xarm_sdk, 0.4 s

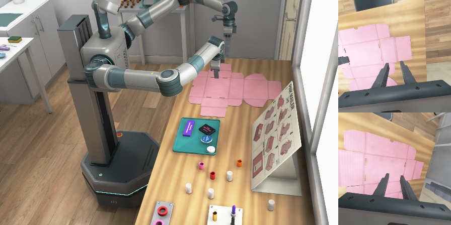R 653 37 111, 0 47 -88, 1 88 47, 40. L 697 243 131, -1 -7 -100, 1 100 -7, 40. Base. Camera 787 -1622 1104, -20 77 -60, 98 19 -8
right.set_servo_cartesian([653.3, 36.6, 110.8, 152.2, -0.2, 179.7])
right.set_gripper_position(268)
left.set_servo_cartesian([697.2, 242.9, 131.1, -175.8, -0.7, 179.6])
left.set_gripper_position(265)
base.move(0.0, 0.0, 0.0)

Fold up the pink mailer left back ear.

right.set_servo_cartesian([653.4, 45.8, 84.6, 152.1, -0.2, 179.7])
left.set_servo_cartesian([749.2, 218.7, 74.1, -175.2, 0.0, 179.7])
